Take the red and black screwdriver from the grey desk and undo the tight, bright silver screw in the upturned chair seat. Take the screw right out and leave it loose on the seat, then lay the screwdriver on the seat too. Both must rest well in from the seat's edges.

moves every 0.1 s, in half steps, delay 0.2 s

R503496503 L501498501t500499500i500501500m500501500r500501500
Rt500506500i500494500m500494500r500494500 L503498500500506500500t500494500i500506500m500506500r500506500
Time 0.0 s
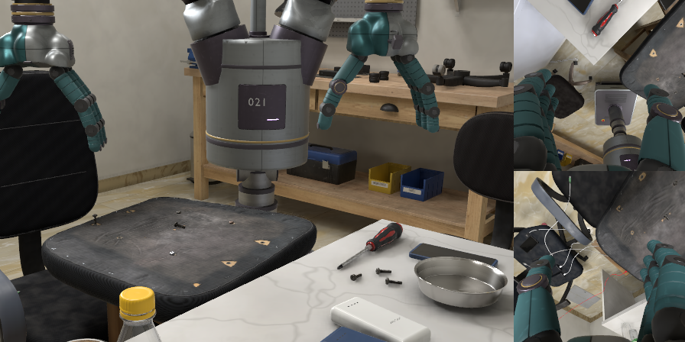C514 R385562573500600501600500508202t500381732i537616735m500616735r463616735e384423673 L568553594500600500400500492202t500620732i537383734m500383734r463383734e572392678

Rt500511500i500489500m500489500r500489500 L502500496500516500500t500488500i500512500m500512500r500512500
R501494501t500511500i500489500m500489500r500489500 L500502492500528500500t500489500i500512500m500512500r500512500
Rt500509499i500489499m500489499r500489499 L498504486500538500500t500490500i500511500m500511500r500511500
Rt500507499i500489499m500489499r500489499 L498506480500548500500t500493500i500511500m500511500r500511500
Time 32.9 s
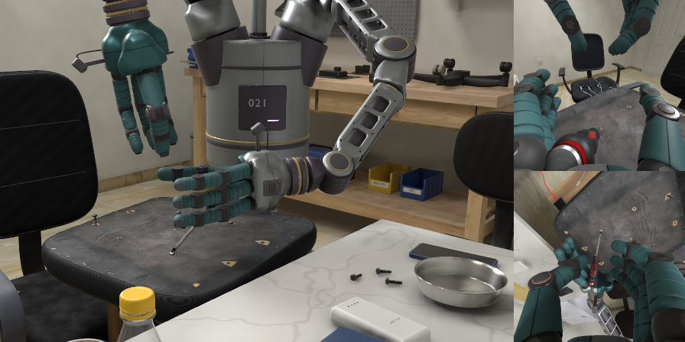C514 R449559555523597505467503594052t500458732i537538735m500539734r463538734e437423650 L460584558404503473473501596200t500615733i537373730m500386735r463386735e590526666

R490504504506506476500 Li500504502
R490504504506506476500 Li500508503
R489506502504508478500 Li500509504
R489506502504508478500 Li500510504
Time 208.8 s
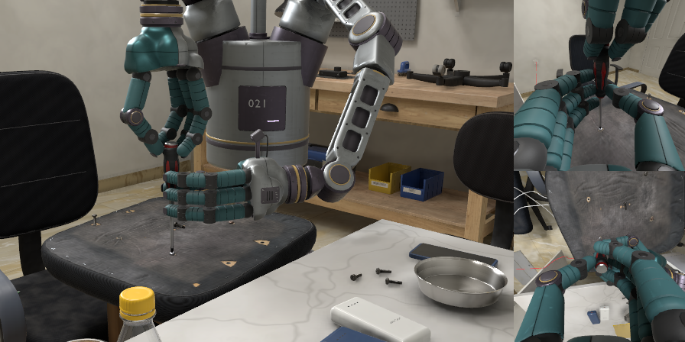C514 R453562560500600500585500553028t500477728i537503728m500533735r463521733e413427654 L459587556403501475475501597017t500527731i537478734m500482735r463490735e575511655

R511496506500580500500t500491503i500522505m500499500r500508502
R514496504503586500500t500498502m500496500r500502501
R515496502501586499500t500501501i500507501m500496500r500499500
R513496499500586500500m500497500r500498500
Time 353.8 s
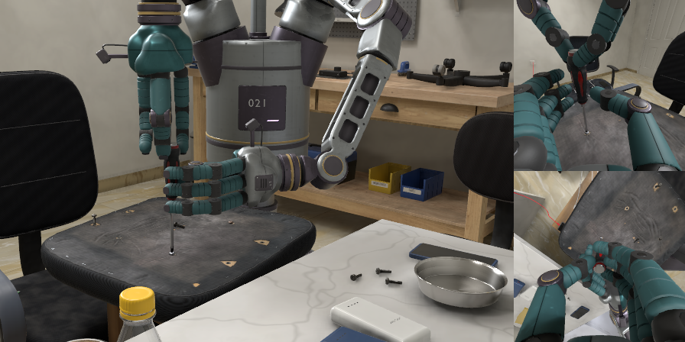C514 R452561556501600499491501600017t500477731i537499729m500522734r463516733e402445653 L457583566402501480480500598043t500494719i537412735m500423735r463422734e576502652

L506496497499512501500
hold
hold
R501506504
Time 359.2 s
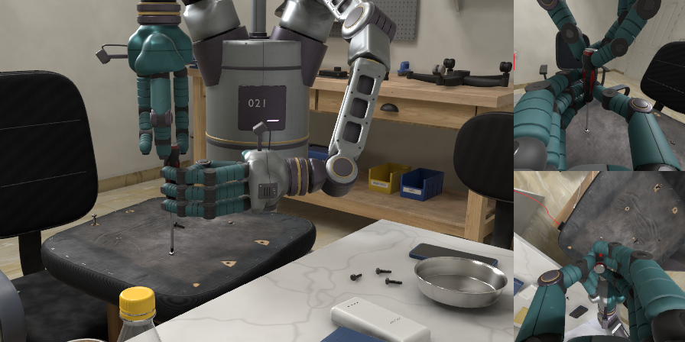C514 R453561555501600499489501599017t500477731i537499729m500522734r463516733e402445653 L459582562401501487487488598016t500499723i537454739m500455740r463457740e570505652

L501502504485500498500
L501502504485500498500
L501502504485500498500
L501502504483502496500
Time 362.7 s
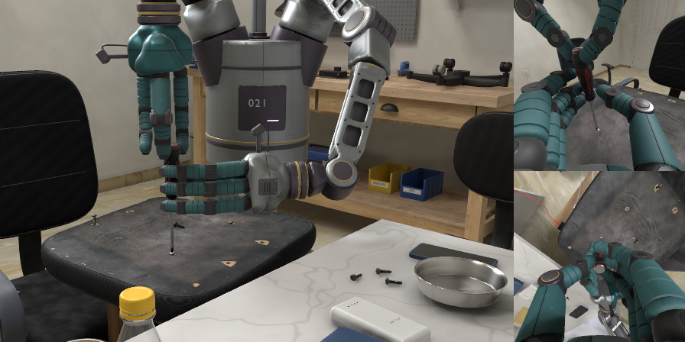C514 R453561555501600499489501599017t500477731i537499729m500523734r463516733e402445653 L459585563401501487487512598077t500536739i537409741m500430743r463415743e570508653

Lt500532491i500480485r500479486
Lt500515495i500492493r500482486
Lt500509497
Lt500498499m500502500
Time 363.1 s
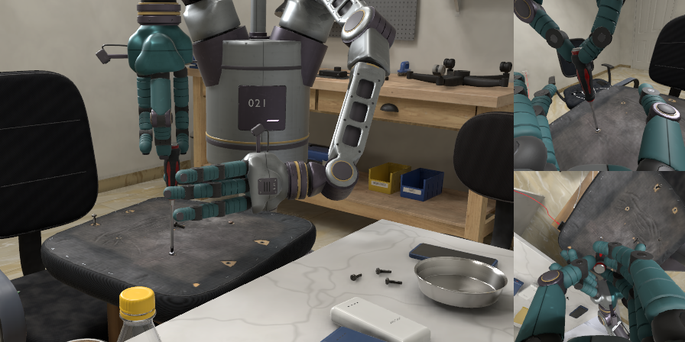C514 R453561555501600499489501599017t500477731i537499729m500523734r463516733e402445653 L459584563401501487487512598202t500614734i537339710m500384735r463347716e570508653

L503492500t500486499m500507500
L503488497503500500500t500488500m500512500
L503482495504502502500t500491499m500511499
L503478492506504500500t500495499m500511499
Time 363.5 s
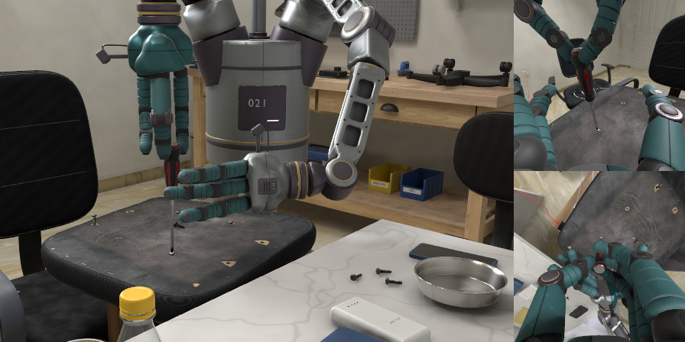C514 R453561555501600499489501599017t500477731i537499729m500523734r463516733e402445653 L459584562401501487487512598192t500609733i537336707m500389735r463336707e570507653

L505476490506504500500t500495500m500511500
L505476490506502500500t500495500m500512500
L503476492506502500500t500493500m500513500
L503476492507502502500t500493499m500512500
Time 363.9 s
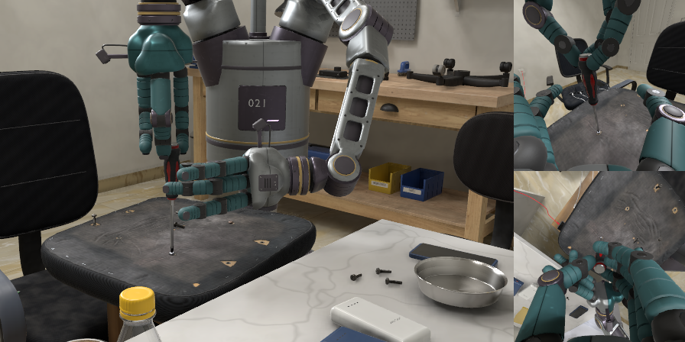C514 R453561555501600499489501599017t500477731i537499729m500523734r463516733e402445653 L460580560401502490490507599167t500601732i537336707m500406735r463336707e568506652

L505476490505502503500t500492499m500512500
L505478490504502502500t500492499m500513500
L503480492504502502500t500492500m500512500
L502484496t500491500m500512500
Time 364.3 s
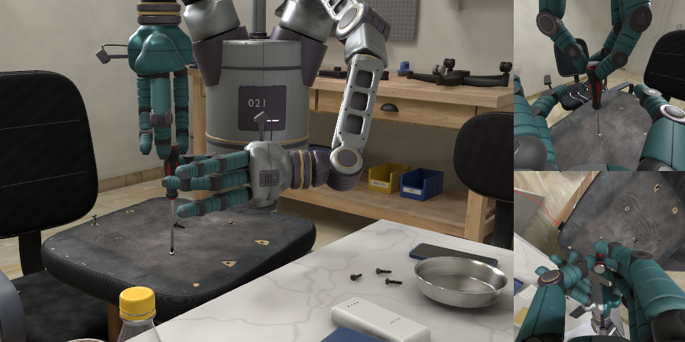C514 R453561555501600499489501599017t500477731i537499729m500523734r463516733e402445653 L460576558400501491491502600146t500593732i537336707m500419734r463336707e566506652

L503490500501500501500t500491500m500512500
Lt500490500m500512500
Lt500490500m500512500
L500496503t500489500m500512500
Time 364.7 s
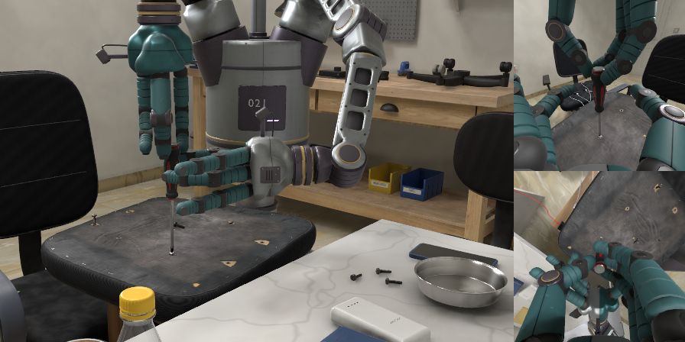C514 R453561555501600499489501599017t500477731i537499729m500523734r463516733e402445653 L461574556400501492492500600118t500582732i537336707m500436734r463336707e564506652

Lt500490500m500512500
Lt500490500m500512500
Lt500488500m500512500
Lt500488500m500512500
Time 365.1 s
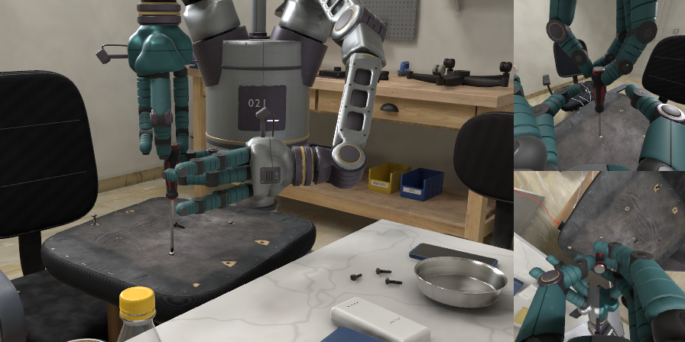C514 R453561555501600499489501599017t500477731i537499729m500523734r463516733e402445653 L460574556400501492492500600092t500571732i537336707m500450734r463336707e564507652

Lt500488500m500505500
Lt500488500m500505500
Lt500488500
Lt500488500
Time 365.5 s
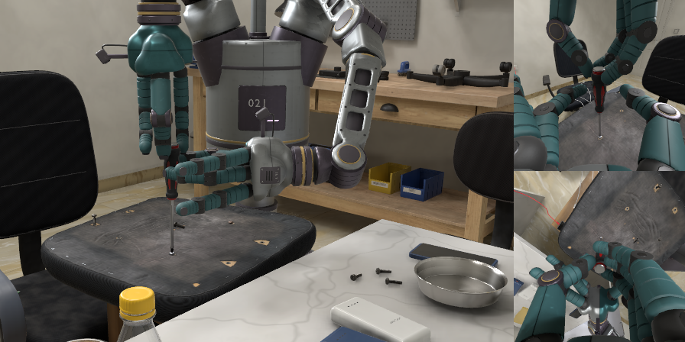C514 R453561555501600499489501599017t500477731i537499729m500523734r463516733e402445653 L460574556400501492492500600071t500559732i537336707m500460734r463336707e564507652

Lt500488500
Lt500498499i500501500m500505499r500501501
Lt500491497i500505504m500517495r500507506
Lt500496500i500499499m500499500r500500499
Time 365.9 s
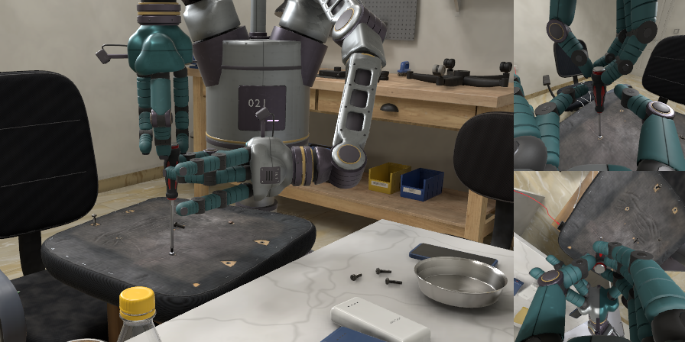C514 R453561555501600499489501599017t500477731i537499729m500523734r463516733e402445653 L460574556400501492492500600055t500545732i537336707m500462734r463336707e564507652

Lt500497501m500500502r500498499
Lt500499502i500497498m500494503
L500496503t500497501m500498501
Lt500496500
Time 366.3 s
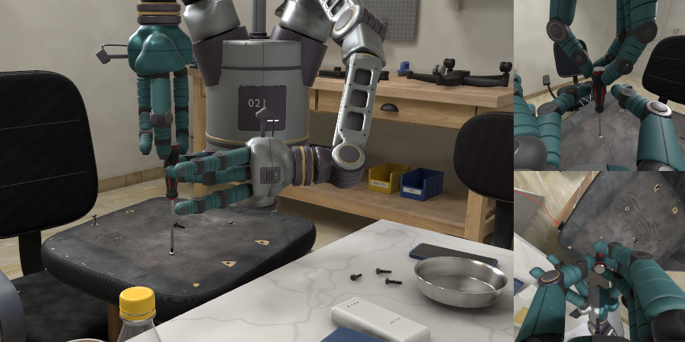C514 R453561555501600499489501599017t500477731i537499729m500523734r463516733e402445653 L460574556400501492492500600047t500541731i537336707m500466734r463337707e564507652

Lt500495500
Lt500495500
Lt500495500
L501494504t500495500
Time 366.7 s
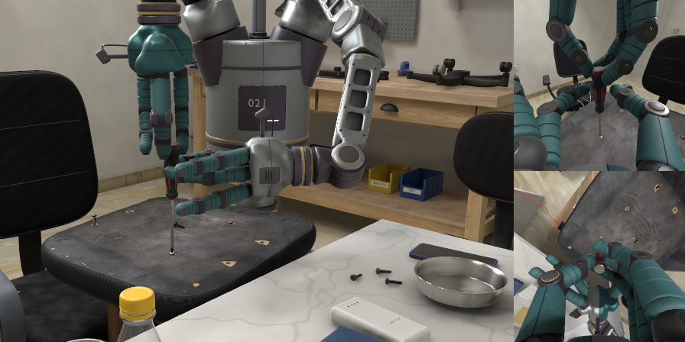C514 R453561555501600499489501599017t500477731i537499729m500523734r463516733e402445653 L460574556400501492492500600044t500537732i537336706m500465735r463336706e564507652

Lt500495500
Lt500495500
Lt500495500
Lt500495500
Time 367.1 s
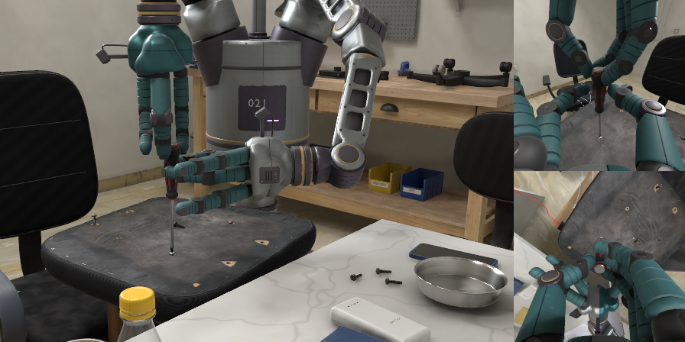C514 R453561555501600499489501599017t500477731i537499729m500523734r463516733e402445653 L460574556400501492492500600037t500530732i537336706m500465735r463336706e564507652

Lt500497499i500501501m500507498r500502502
Lt500489496i500505504m500519494r500508507
L503496503t500480492i500509508m500532488r500510508
Lt500475489i500510509m500535485r500510508
Lt500475489i500510508r500510508
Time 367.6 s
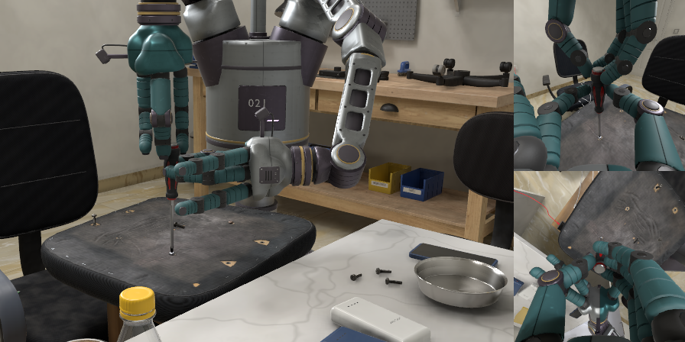C514 R453561555501600499489501599017t500477731i537499729m500523734r463516733e402445653 L460574556400501492492500600027t500528731i537339709m500473733r463340710e564507652

Rt500511496m500490496r500492497 Lt500473489i500510508m500536485r500510507
R497504505t500501500m500499500r500499500 Li500510507r500511507
R498502504t500499500i500501500m500501500r500501500 L503498503i500511507r500511507
R498500504t500499500i500502500m500502500r500502500 Li500507505r500511506
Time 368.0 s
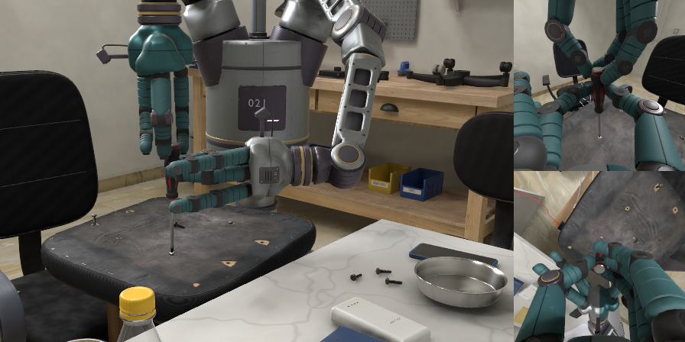C514 R453561555501600499489501599018t500477732i537499729m500523734r463516734e402445653 L460574556400501492492500600025t500526731i537352720m500473732r463355721e564507652

R500500506t500498500i500503501m500502500r500503500 L503500503i500508505r500511506
R500498506t500498500i500504501m500503500r500503500 Lr500511506
Rt500491500i500517503m500509500r500511500 Li500501500m500536484r500511505
Rt500486499i500522503m500512500r500516500 Lt500474489i500501500r500508504
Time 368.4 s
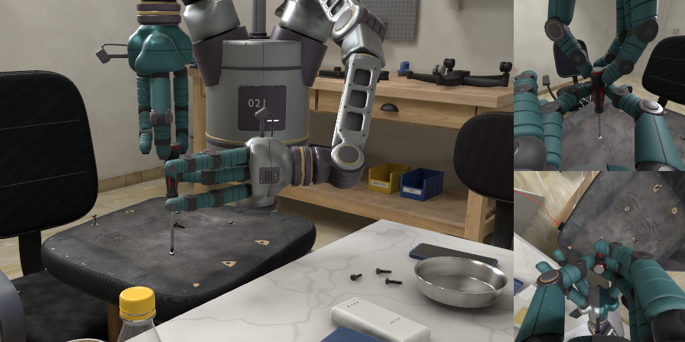C514 R452561556501600499489501599023t500474732i537501729m500525734r463519734e402445653 L460574556400501492492500600025t500526731i537361726m500473733r463366727e564507652

Rt500485499i500523503m500509500r500513500 Li500502501
Rt500493500i500519503m500503501r500507501 Li500505503
Rt500501500m500499500
R503494503501518501500i500507502r500500501
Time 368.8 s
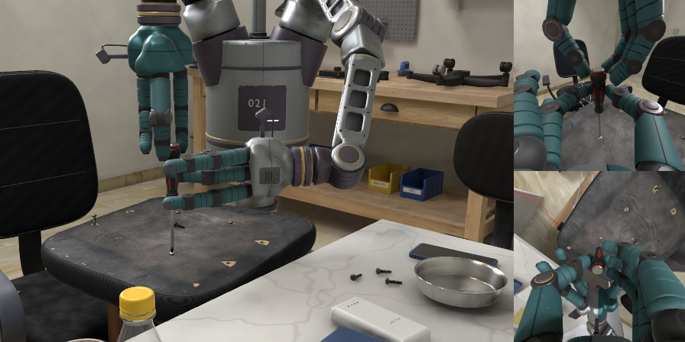C514 R452562556501600500489500599047t500461731i537524732m500536734r463533734e402445653 L460574556400501492492500600025t500526731i537364728m500473733r463375732e564507652

R503492506500550500500i500503501m500498500e510502494
R504492507500572500500e509496498
R502494511500578500500e509492498 L503500506
R506494513500578500500e513488496
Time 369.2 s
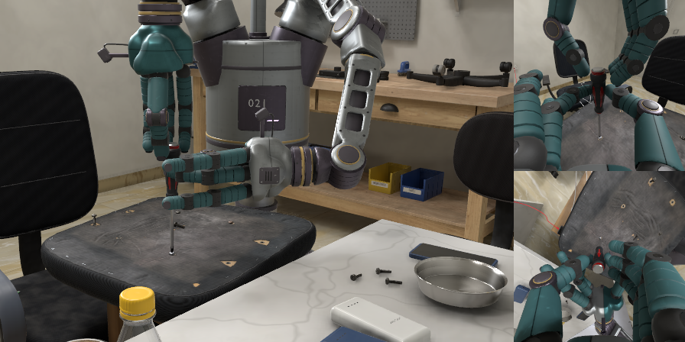C514 R453561556501600500514500599043t500463731i537533735m500534734r463534735e403443653 L460574556400500493493500600025t500526731i537367729m500473733r463376732e564507652

R508494512500578500500e514490495
R509496510501578501500e517494495 L501500504
R509494508503578500500
R508494506501560499500
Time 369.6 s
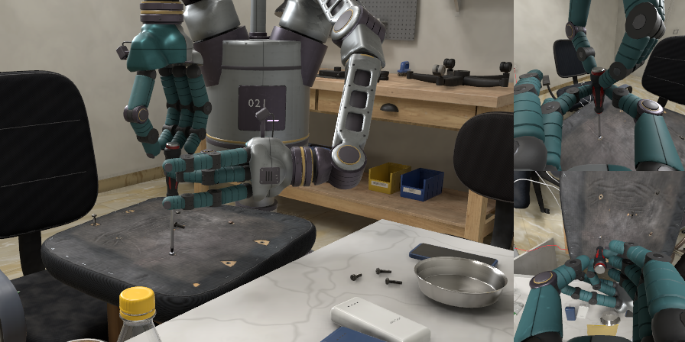C514 R454561559500600499568500574042t500463731i537533735m500534735r463534735e404438654 L460574556400500493493500600025t500526731i537367729m500473733r463376732e564507652

R504496504500526500500
R503498503500504500500
hold
hold
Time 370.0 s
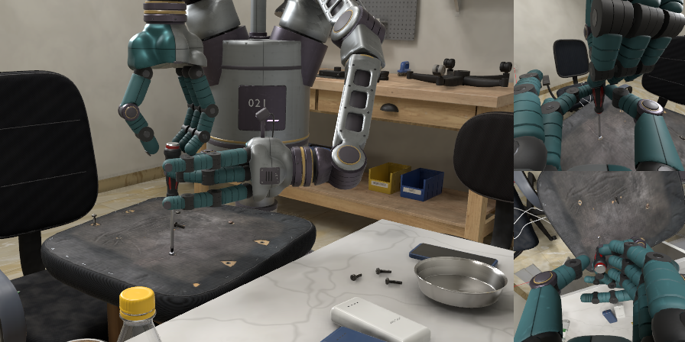C514 R455561559500600500589500545042t500463731i537533735m500534735r463534735e405436654 L460574556400500493493500600025t500526731i537367729m500473733r463376732e564507652

R503496503
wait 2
Li500498498m500537484r500505501
hold
Li500512506r500517506
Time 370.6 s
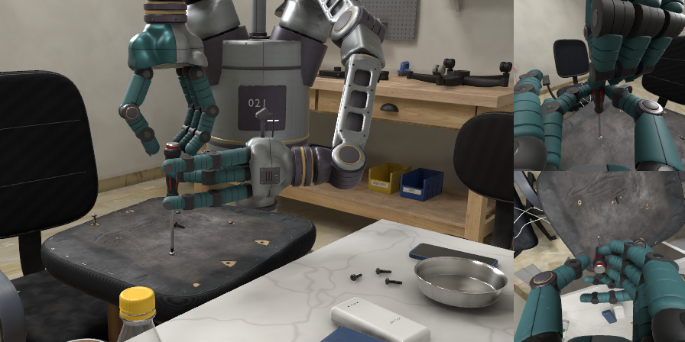C514 R455561559500600500589500546042t500463731i537533735m500534735r463534735e405437654 L460574556400500492492500600025t500526731i537367729m500473733r463376732e564507652

Li500517508r500517506
Li500517508r500517505
Li500510504r500517505
Li500507502r500518504
